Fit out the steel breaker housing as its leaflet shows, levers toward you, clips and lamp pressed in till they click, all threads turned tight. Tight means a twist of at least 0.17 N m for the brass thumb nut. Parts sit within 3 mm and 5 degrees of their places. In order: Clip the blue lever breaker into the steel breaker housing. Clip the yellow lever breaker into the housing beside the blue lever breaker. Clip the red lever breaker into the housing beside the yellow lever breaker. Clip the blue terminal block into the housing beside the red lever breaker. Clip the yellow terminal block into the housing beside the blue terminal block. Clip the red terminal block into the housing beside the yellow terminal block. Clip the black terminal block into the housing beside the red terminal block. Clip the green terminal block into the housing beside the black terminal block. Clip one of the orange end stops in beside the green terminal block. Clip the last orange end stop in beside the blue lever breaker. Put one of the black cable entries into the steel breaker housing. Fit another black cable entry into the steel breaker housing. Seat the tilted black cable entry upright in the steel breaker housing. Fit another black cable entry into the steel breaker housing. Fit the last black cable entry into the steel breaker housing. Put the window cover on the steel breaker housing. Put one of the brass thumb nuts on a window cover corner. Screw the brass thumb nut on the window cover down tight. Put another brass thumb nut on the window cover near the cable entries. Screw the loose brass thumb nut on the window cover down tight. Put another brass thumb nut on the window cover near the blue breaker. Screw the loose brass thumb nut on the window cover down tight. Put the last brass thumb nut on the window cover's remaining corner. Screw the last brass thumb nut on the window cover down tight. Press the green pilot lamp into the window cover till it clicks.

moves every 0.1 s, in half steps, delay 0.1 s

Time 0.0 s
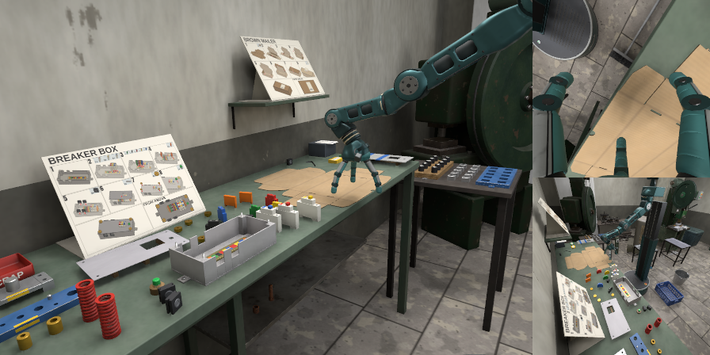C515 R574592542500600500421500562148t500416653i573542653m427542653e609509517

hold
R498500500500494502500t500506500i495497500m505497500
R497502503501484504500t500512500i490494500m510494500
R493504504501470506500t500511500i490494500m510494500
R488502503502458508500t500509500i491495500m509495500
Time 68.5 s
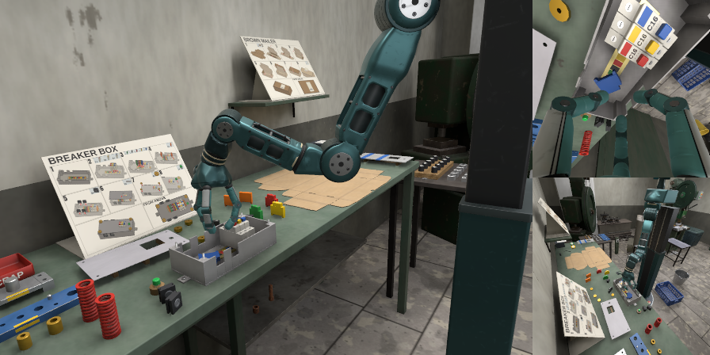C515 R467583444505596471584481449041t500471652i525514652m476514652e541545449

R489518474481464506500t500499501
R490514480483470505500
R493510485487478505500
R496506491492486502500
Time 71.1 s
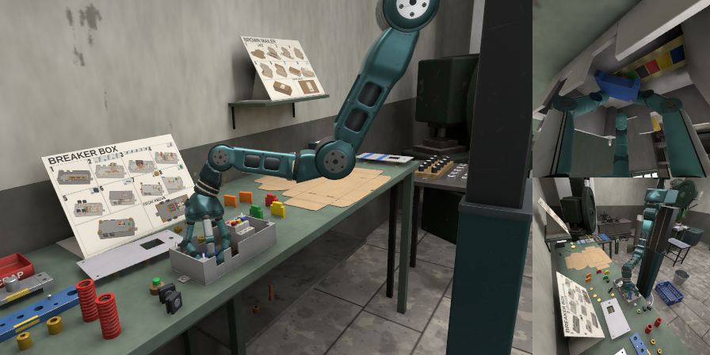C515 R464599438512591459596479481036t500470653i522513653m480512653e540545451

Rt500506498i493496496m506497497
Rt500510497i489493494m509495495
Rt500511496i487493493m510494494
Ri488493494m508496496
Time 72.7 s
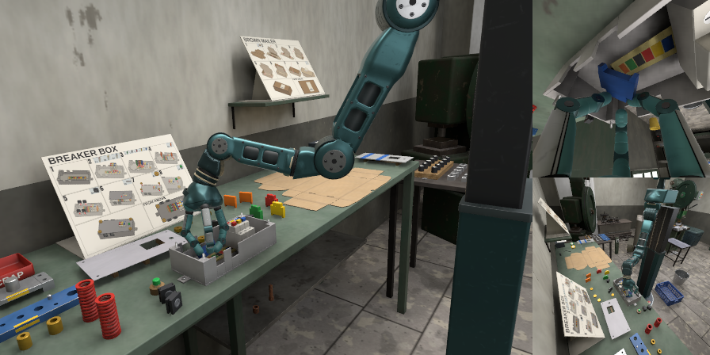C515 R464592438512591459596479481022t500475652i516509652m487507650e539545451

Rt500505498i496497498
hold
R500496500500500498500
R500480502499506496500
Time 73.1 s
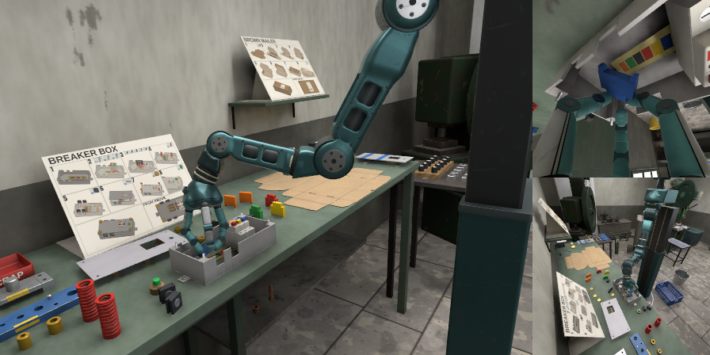C515 R464591438512590459596478481022t500475652i516509651m488507650e539544451

R501464504501512494500
R503456506500524490500i497497499
R504456509499538484500
R502462512496550480500
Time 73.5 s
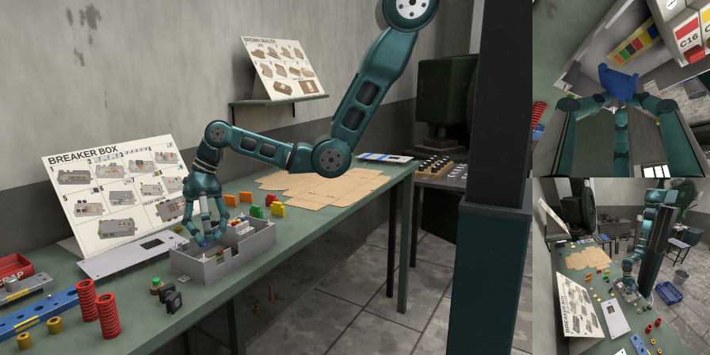C515 R465583439512589457589472465022t500475652i516509652m488507650e537544451

R498470513494558481500
R496476513495562483500t500506498i495496498m502499499
R492480514495564487500t500507497i494495497m503498498
R489482514496564489500t500508497i493495497m504498498
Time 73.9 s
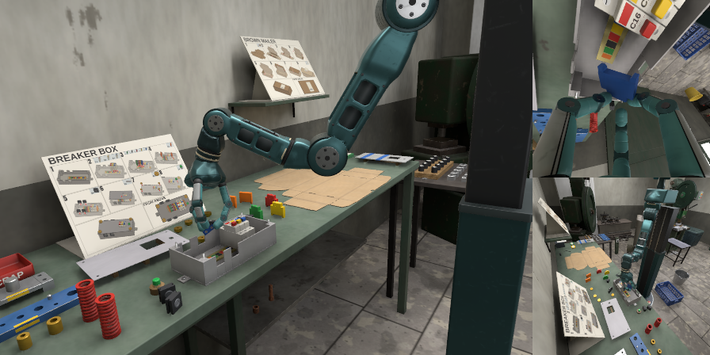C515 R464578442501587450562460433020t500475652i516509652m490506650e536543452

R487486515494562491500t500509496i492494496m504498498
R483488516493564493500t500510496i491494496m504498498
R481490518493564495500i489494494
R479492520493564495500
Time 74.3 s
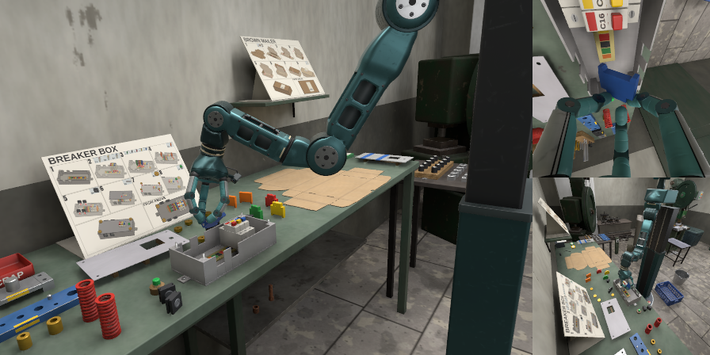C515 R460575445482584449523454414017t500475652i515509651m494504647e535542452

R478492523491564498500
R478494523490564500500
R480498522490564502500
R482500524488564502500
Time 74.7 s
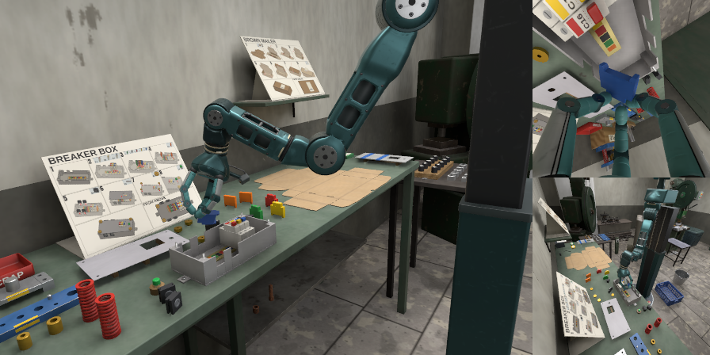C515 R455574450460581457483448417016t500474653i514508650m494503647e535542452

R482500524486562503500
R483500526484562503500i492495497
R485502525483562505500t500508497i495497498m497502501
R489504527481562506500t500505498i499499500m494503503
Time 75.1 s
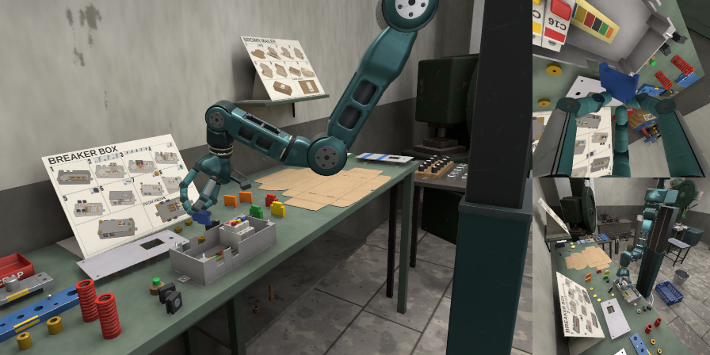C515 R451574456442576471451438439016t500474653i514508651m494503647e536543453

R491504528478562504500
R494506532478562504500i498498499
R498506533478560504500i496497498
R501506535476560503500
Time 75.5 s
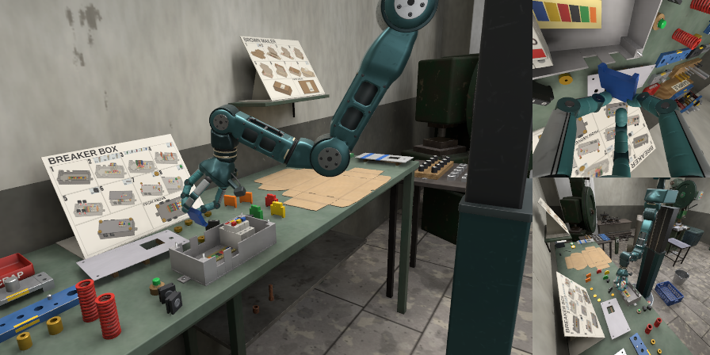C515 R449575463430571489433430476021t500475652i516509651m489506650e539544454

R503506534474560503500
R509506537474560501500
R511506539476560501500
R516504540476560501500
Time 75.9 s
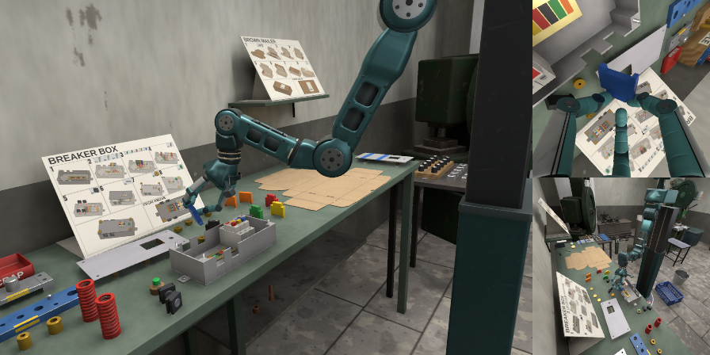C515 R450576471428569507433428519021t500475652i515509651m489506650e540545456

R518504541475560499500i497498499
R522502543473560499500
R525502544473558497500
R529502543475558497500
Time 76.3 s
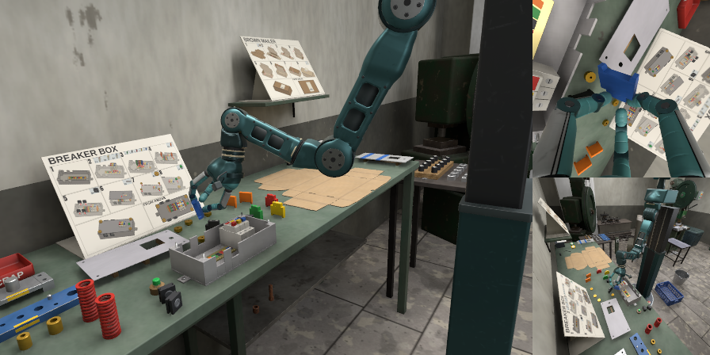C515 R455577480436573523449437558021t500475652i516509652m489506650e542545458

R533502543475560495500
R536502540475560495500
R538500538474558493500
R541502535474558491500
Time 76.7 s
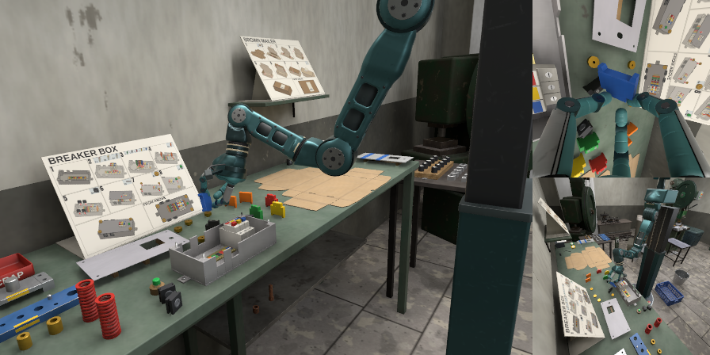C515 R463577489452581534478452585021t500475652i516509652m489506650e543545461

R545502534474558491500
R546504530473558489500
R548506525473556489500
R551506521473558487500
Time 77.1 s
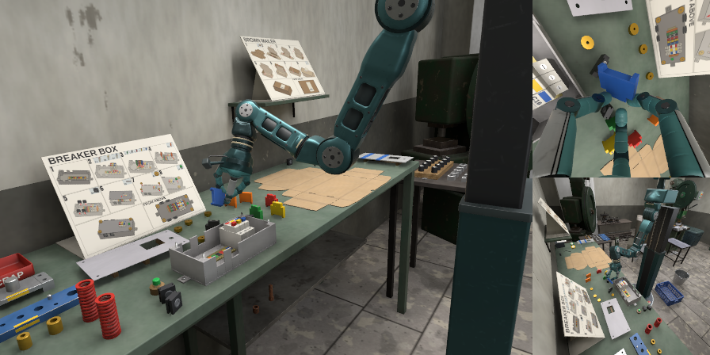C515 R473578495473591533513470594021t500475652i516509652m489506650e545545464

R552506518473556485500
R554508514472556483500
R553510510472556481500
R554514504473556479500
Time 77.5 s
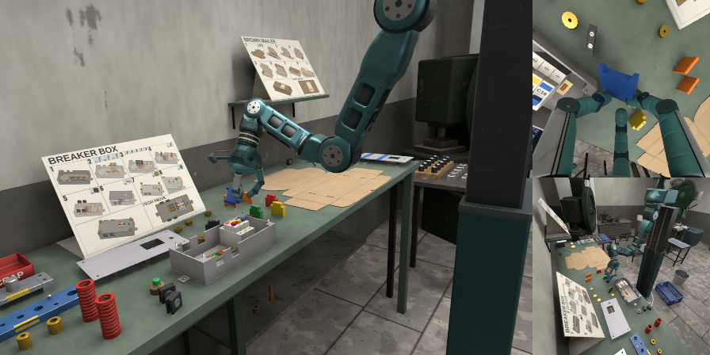C515 R485580498495598520548485586021t500475652i516509652m489506650e547545467

R553516502473554477500
R553518498473552475500
R552520494475550474500
R549522491476548472500
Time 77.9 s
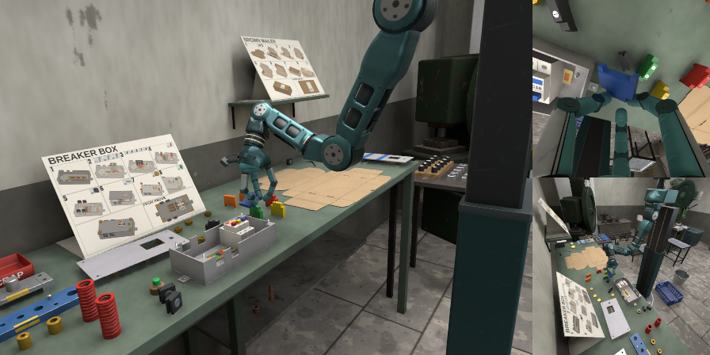C515 R496584497516599498575489565021t500475652i516509652m489506650e549545469

R544524487479542474500
R537522489483534477500
R530520488486526480500
R523514492491520483500
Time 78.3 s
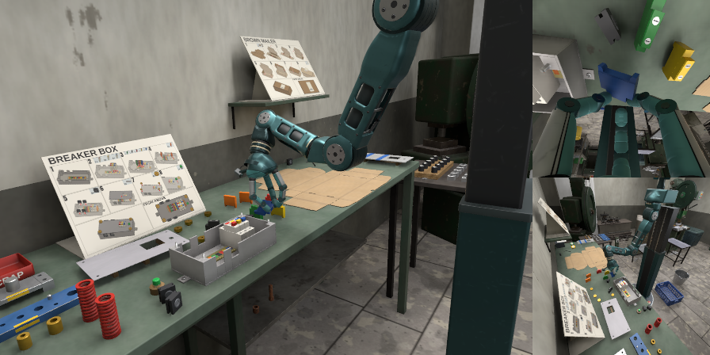C515 R505589494530593479587482545021t500475652i516509652m489506650e550546471

R515510493494512489500
R507506497497506494500
hold
hold
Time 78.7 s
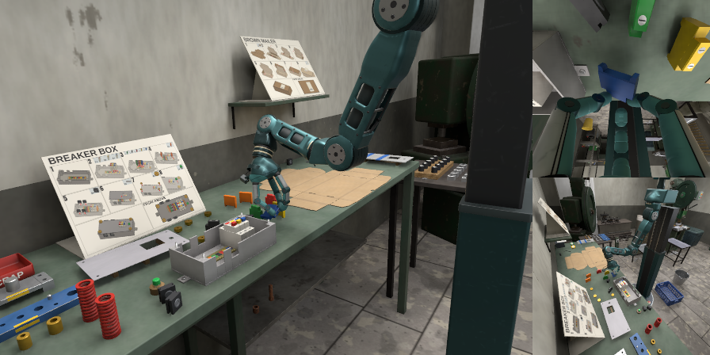C515 R507590493534591474589478540021t500475652i516509652m489506650e551546471

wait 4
R500518500
R500536500
R500538498
R500528500
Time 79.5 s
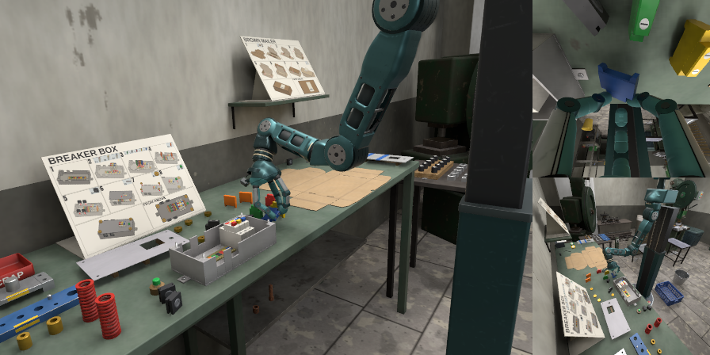C515 R507595493534590474589478541021t500475652i516509652m489506650e551546470

R500524500
R500522500
R500520500
R500518500i494497497
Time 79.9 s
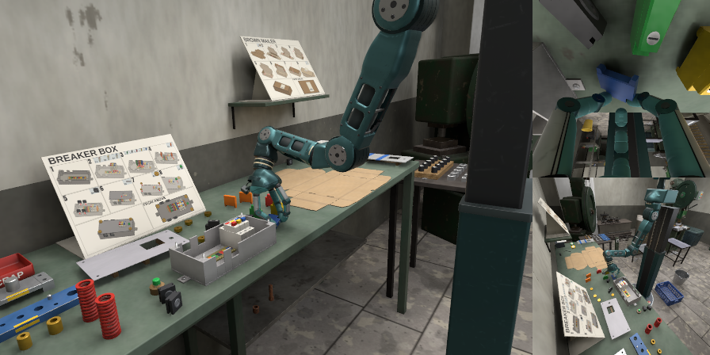C515 R507600493534590474589478541021t500476652i517510652m489506650e551546470

R500514500t500505498i493496496m502499499
R500512500500502500500i490494495m503498498
Rt500505499i489494495m504498498
R500510500500500498500t500506499i488493495m504498498
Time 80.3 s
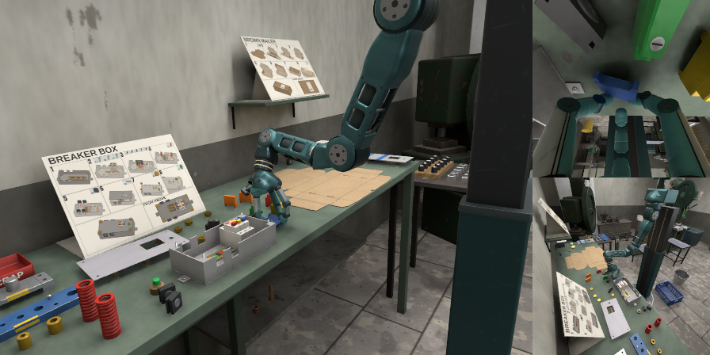C515 R507601493532591474589480540020t500477651i518510652m491505649e552546470

Rt500507498i486493494m504498498
R502506500i486493494
R502502500t500505499i490495496
R500502500t500502500i497498499m499500501
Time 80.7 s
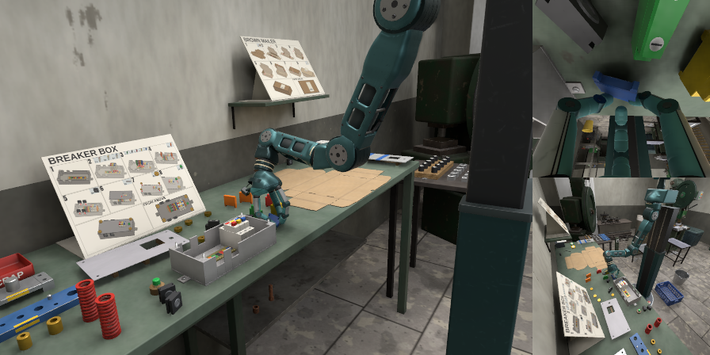C515 R507600493532591474589480540016t500477651i517510652m495503647e552546470

Rt500500499i501501500m498501501
Rt500499499i502501500m497502501
Rt500498500i502501500m496502501
Rt500497501i502501500
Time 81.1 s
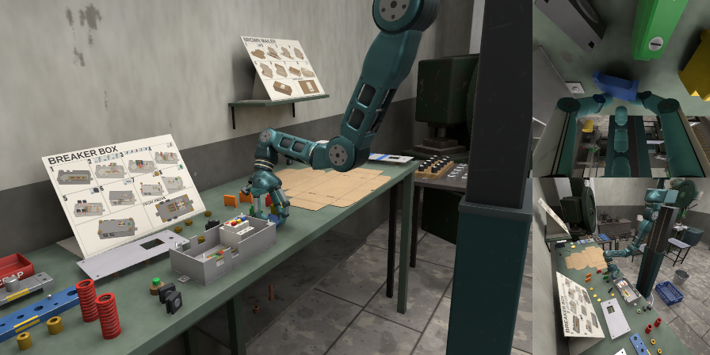C515 R507600493533591474589479540020t500477651i520511652m493504648e552546470

Rt500492501i506503500m492505501
Rt500486502i510506500m484509503
Rt500483502i508505500m484510503
Rt500483502m487507503
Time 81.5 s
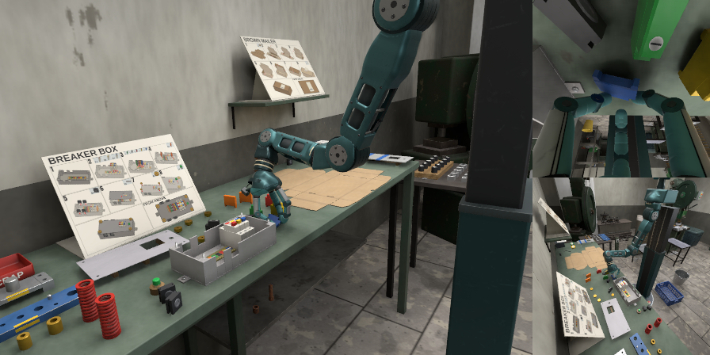C515 R507600493533591474589479540038t500470651i526515652m482510650e552546470

Ri501501500m493504502
Rt500502500m496502501
Rt500508500
Rt500509500
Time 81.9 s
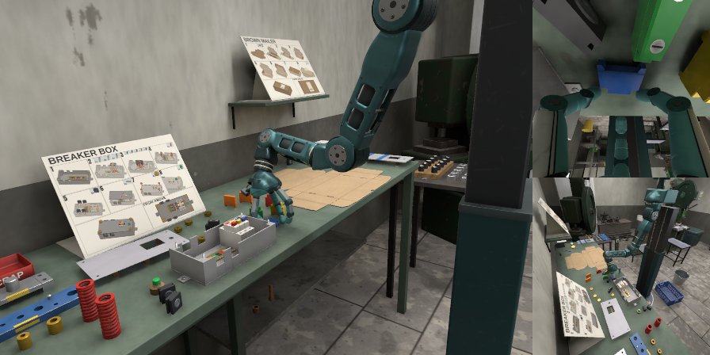C515 R507601493533591474589479540054t500460652i529517652m472516652e552546470

hold
hold
R500496500
R500480500
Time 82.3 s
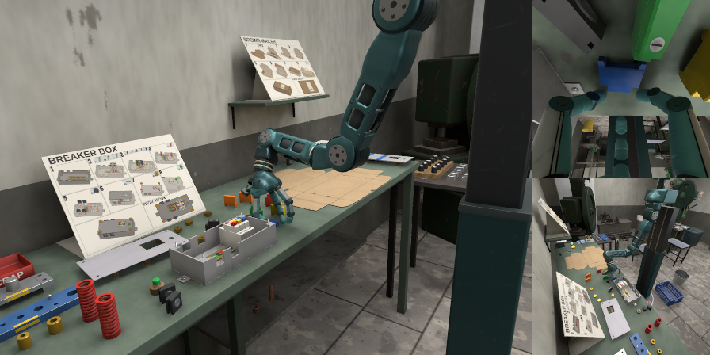C515 R507601493533591474589479540050t500467652i529517652m472516652e552546470

R500462500
R498450502505494503500
R497448505512488508500
R499464506523474512500
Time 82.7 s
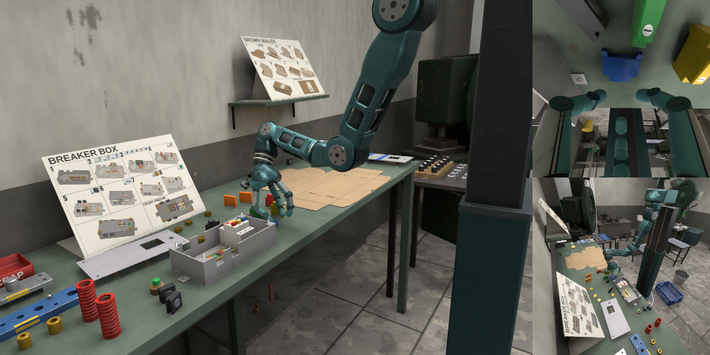C515 R507592493532592477588480542050t500467652i529517652m472516652e552546469

R503484506531460512500
R505500505535452512500
R507506507535448514500
R508508509533444512500
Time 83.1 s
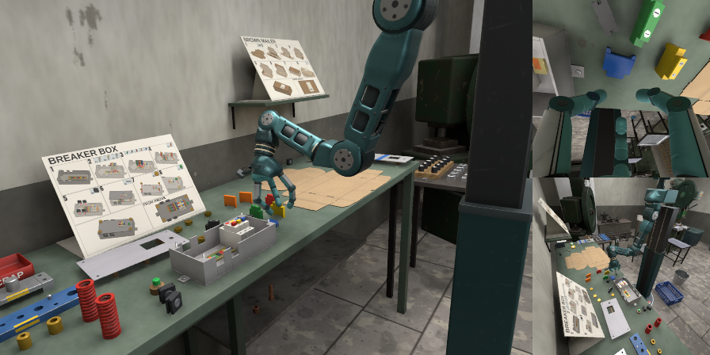C515 R507590496525596507575476561050t500467652i529517652m472516652e556549462

R508506509532444510500
R505504507532444508500
R505502505532442506500
R505498505529440503500
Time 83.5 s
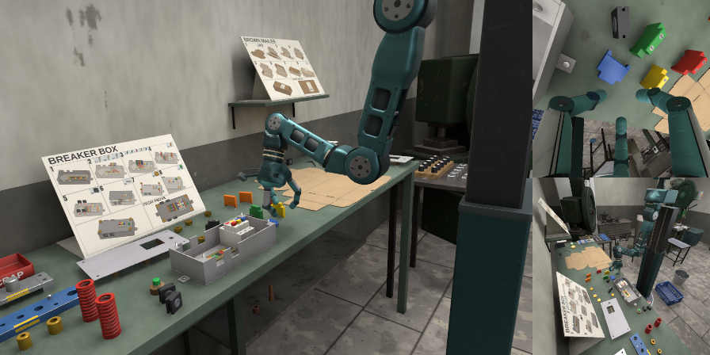C515 R508590498509592537548463580050t500467652i529517652m472516652e564552455

R503498504527440501500
R501498504526440499500
R501496504526438497500
R499496504525438493500
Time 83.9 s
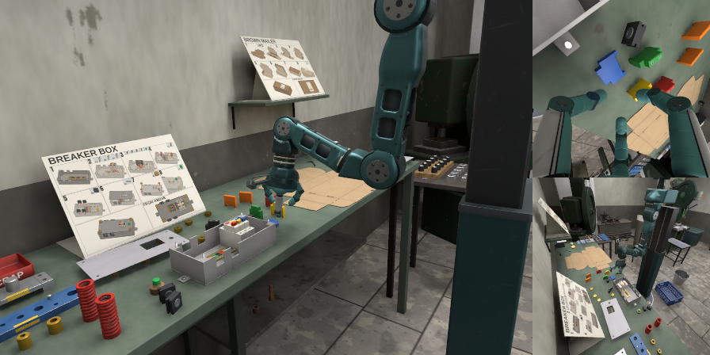C515 R508590499488583554512447584050t500467652i529517652m472516652e571553450

R496496503525440491500
R494496501524440487500
R494496501524440485500
R494496501523440483500
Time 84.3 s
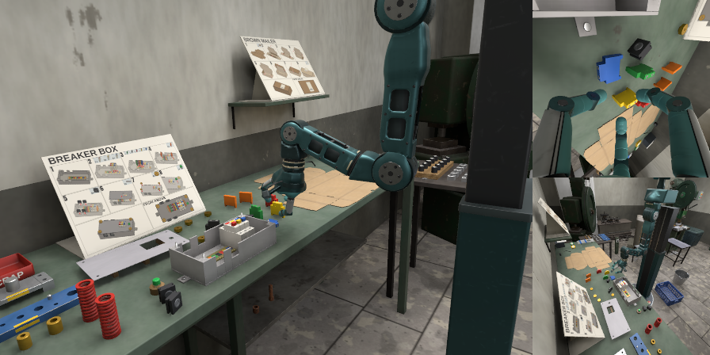C515 R507588500469575559472434569050t500467652i529517652m472516652e575553447

R496498499525442481500
R495500497524442477500
R497502494522442475500
R498504492521444473500
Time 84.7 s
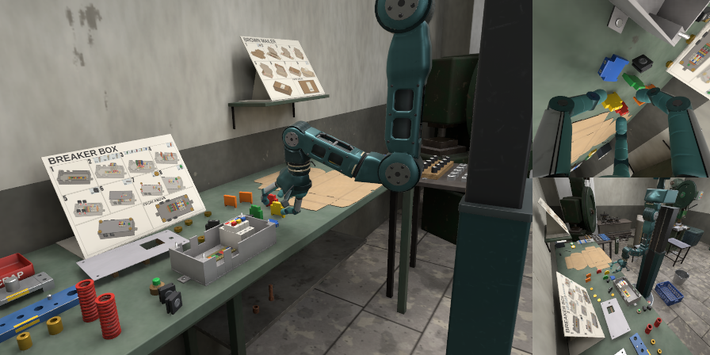C515 R506588500455570555439431538050t500467652i529517652m472516652e578553446

R500506492523446471500
R500510492523446469500
R500514490521446470500
R500514490521450470500
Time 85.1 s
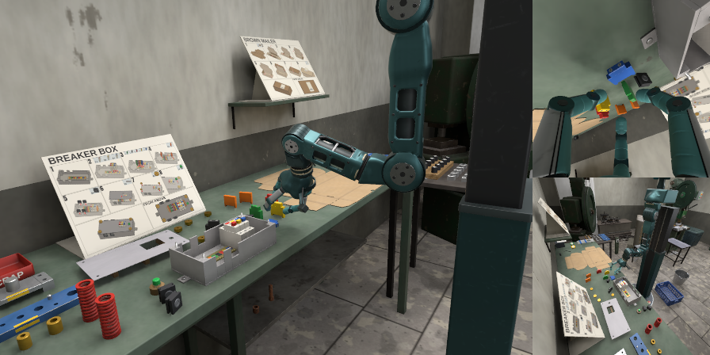C515 R506590498449573547418443499050t500467652i529517652m472516652e580553446

R498514490521454472500
R498516490518462478500
R497514493515470483500
R497510494510478488500
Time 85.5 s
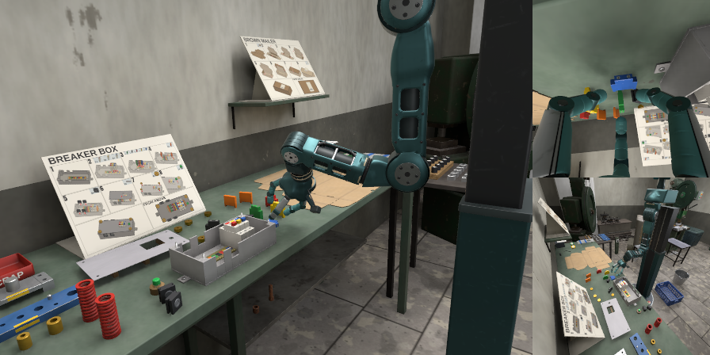C515 R505593496449576541414462465050t500467652i529517652m472516652e581553445

R495508495507484493500
hold
R500502498502498500500
R500500500
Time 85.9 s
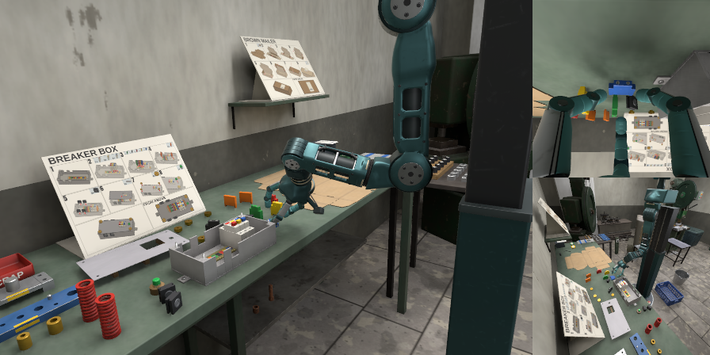C515 R505594495449577540417468455050t500467652i529517652m472516652e582553445

hold
hold
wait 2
R493508503500506500500
R485516507500512500500
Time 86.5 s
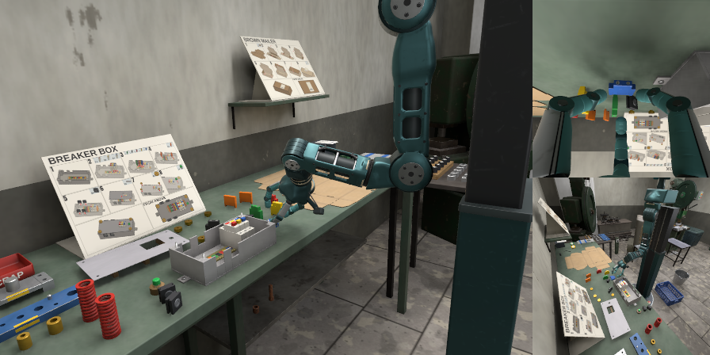C515 R505595495449576540416468456050t500467652i529517652m472516652e581553446

R485522507500514500500
R489526506498510500500
R493524503498506500500
R498520502
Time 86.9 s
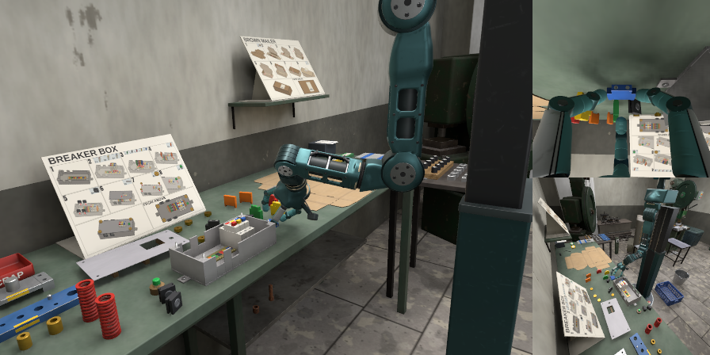C515 R502600496453577544413468463050t500467652i529517652m472516652e577553447

R500512500
hold
R500506498t500498501
Rt500501500i498499500m502499500
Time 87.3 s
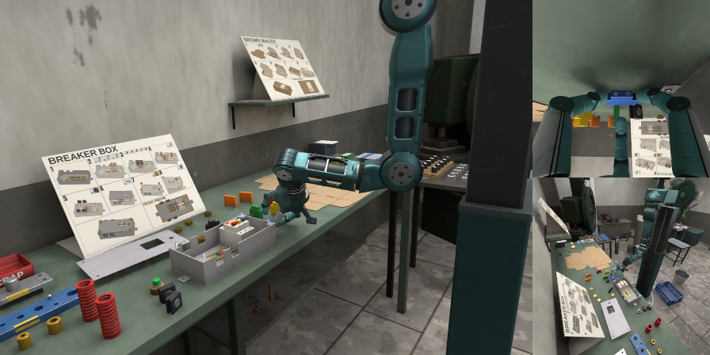C515 R502601497453576544413467464049t500468652i529517652m472516652e577553447

Rt500507500i493496500m507496500
Rt500511500i490494500m510494500
Rt500510501i490494500m510494500
Rt500500499i498499499m502499499
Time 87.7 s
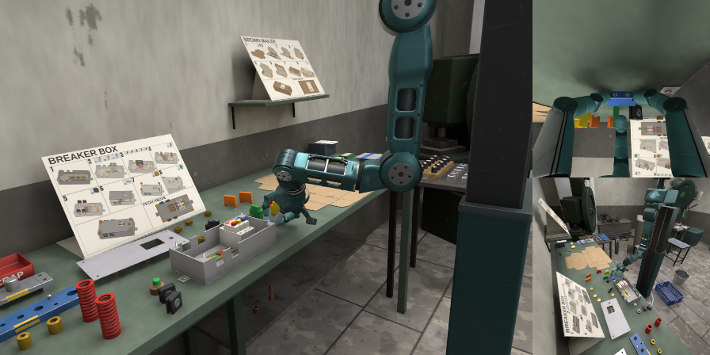C515 R502601496453577544413468464035t500475652i523513653m478512652e577553447

Rt500503497i493496496m504498497
Rt500506495i489493493m507496495
Rt500507497i489494495
Ri491495496m504498498
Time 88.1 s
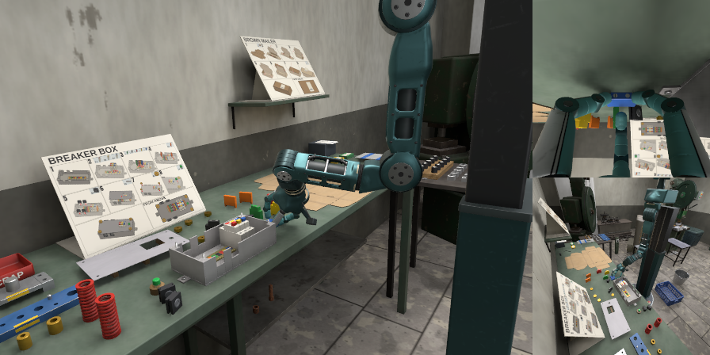C515 R502602496453577544413468464029t500475651i522513651m485509649e577553447

Rt500504500i495497499m497502502
Rt500503500i497498499m495503503
hold
Rt500504499i494496498m499500501
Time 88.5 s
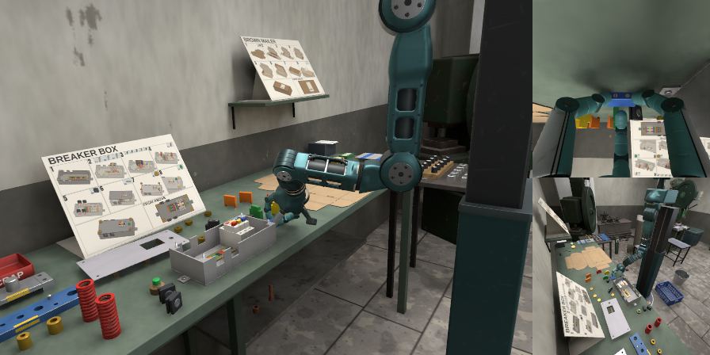C515 R502602496453577544413468464030t500475652i523513652m484509650e577553447

R500500500t500503499i495497498m499500500
R500492500t500504499i493496498m501499500
R500482500t500503499i495497498m499500500
R500474500
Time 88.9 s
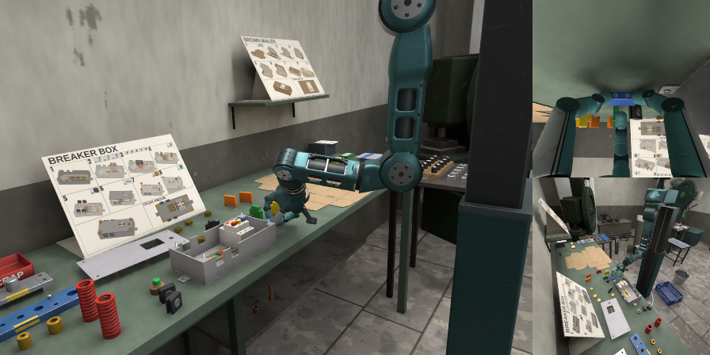C515 R502600496453577544413468464031t500475652i523513652m483510650e577553447

R500470500
R498472500
R498478502
R500486502
